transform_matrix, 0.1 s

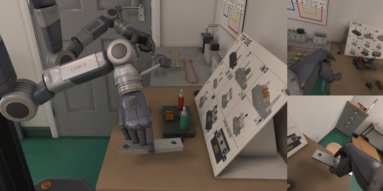R 486 -218 76, 20 2 -98, 12 -99 0, 18, tips 15 23 124, 16 69 125, 7 44 66, -10 41 58, -22 40 53. L 448 288 154, 19 -72 -67, -97 -26 0, 31, tips 15 -15 124, 15 -78 125, 6 -44 74, -10 -40 66, -21 -39 60. Base. Camera 511 -722 468, -7 89 -45, 100 6 -3
right matrix: 0.971 0.125 0.205 0.486 0.123 -0.992 0.022 -0.218 0.206 0.004 -0.979 0.076; gripper: 0.018; thumb: 0.015 0.023 0.124; index: 0.016 0.069 0.125; middle: 0.007 0.044 0.066; ring: -0.010 0.041 0.058; little: -0.022 0.040 0.053
left matrix: 0.169 -0.967 0.192 0.448 -0.647 -0.256 -0.718 0.288 0.743 -0.003 -0.669 0.154; gripper: 0.031; thumb: 0.015 -0.015 0.124; index: 0.015 -0.078 0.125; middle: 0.006 -0.044 0.074; ring: -0.010 -0.040 0.066; little: -0.021 -0.039 0.060
base: 0.000 0.000 0.000

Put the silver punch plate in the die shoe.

right matrix: 0.926 0.322 0.195 0.497 0.316 -0.947 0.063 -0.195 0.205 0.003 -0.979 0.104; gripper: 0.004; thumb: 0.016 0.040 0.120; index: 0.017 0.052 0.121; middle: 0.007 0.044 0.064; ring: -0.010 0.041 0.057; little: -0.021 0.041 0.052
left matrix: 0.169 -0.967 0.192 0.448 -0.647 -0.256 -0.718 0.289 0.743 -0.003 -0.669 0.154; index: 0.015 -0.079 0.125; ring: -0.010 -0.040 0.065; little: -0.021 -0.040 0.060
